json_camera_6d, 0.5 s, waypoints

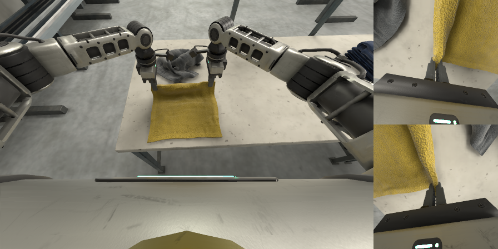R 108 -191 572, 0 49 87, -5 -87 49, 4. L -143 -170 563, 0 48 87, 5 87 -48, 5. Base. Head 0 62. Camera 1276, 0 -47 -88
{"right": {"position": [0.108, -0.191, 0.572], "rotation": [-0.999, 0.046, -0.021, -0.050, -0.871, 0.488], "gripper": 0.004}, "left": {"position": [-0.143, -0.170, 0.563], "rotation": [0.999, -0.043, 0.025, 0.050, 0.874, -0.484], "gripper": 0.005}, "base": [0.000, 0.000, 0.000], "head": [-0.001, 1.082]}

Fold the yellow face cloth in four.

{"right": {"position": [0.110, -0.177, 0.532], "rotation": [-0.999, 0.043, -0.025, -0.049, -0.913, 0.406], "gripper": 0.000}, "left": {"position": [-0.143, -0.158, 0.524], "rotation": [0.999, -0.045, 0.022, 0.050, 0.915, -0.400], "gripper": 0.004}, "base": [0.000, 0.000, 0.000], "head": [-0.001, 1.082]}
